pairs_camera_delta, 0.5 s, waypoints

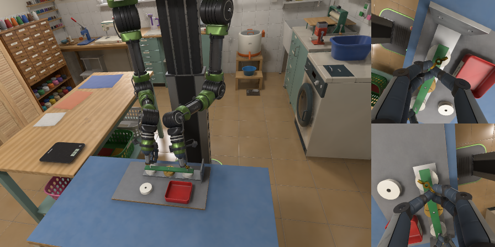R -163 185 1090, 8 76 65, 27 -64 72, 0, tips 0 -5 144, 12 7 146, -12 3 145. L -13 195 1053, 15 76 64, 10 63 -77, 0, tips 0 3 145, 12 -9 147, -12 -5 145. Base. Camera 1710, -11 -81 -58

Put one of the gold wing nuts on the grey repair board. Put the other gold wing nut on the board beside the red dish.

R: position x=-61 y=+12 z=+51 rotation rx=-0.6 ry=+3.9 rz=-0.2 thumb thumb_x=+0 thumb_y=+7 thumb_z=-3 index index_x=+0 index_y=-8 index_z=-3 middle middle_x=+0 middle_y=-3 middle_z=-1 | L: position x=+39 y=+35 z=-62 rotation rx=+0.5 ry=+4.1 rz=+5.5 grip=+1 thumb thumb_x=+0 thumb_y=-8 thumb_z=-3 index index_x=+0 index_y=+9 index_z=-4 middle middle_x=+0 middle_y=+4 middle_z=-2 | base forward=+0 left=+0 turn_left=+0.0
